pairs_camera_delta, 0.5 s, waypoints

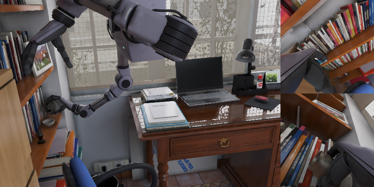R -560 82 1539, -93 35 -7, -34 -94 -5, 66, tips 15 5 125, 24 85 126, 5 86 126, -14 87 122, -36 83 109. L -274 -81 745, 5 94 34, 96 -14 25, 96, tips 15 12 123, 26 -105 124, 5 -106 125, -16 -106 122, -40 -102 103. Base. Camera 1490, -5 -94 -34

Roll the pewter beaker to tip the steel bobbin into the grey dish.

R: position x=+1 y=+9 z=-8 rotation rx=+15.9 ry=+0.4 rz=+2.2 grip=-15 thumb thumb_x=+2 thumb_y=+32 thumb_z=-4 index index_x=-1 index_y=-14 index_z=-1 middle middle_x=+1 middle_y=-9 middle_z=-1 ring ring_x=+1 ring_y=-4 ring_z=+0 little little_x=-1 little_y=+0 little_z=+0 | L: position x=+0 y=+1 z=+0 rotation rx=+0.2 ry=+0.0 rz=+0.1 | base forward=+0 left=+0 turn_left=+0.0
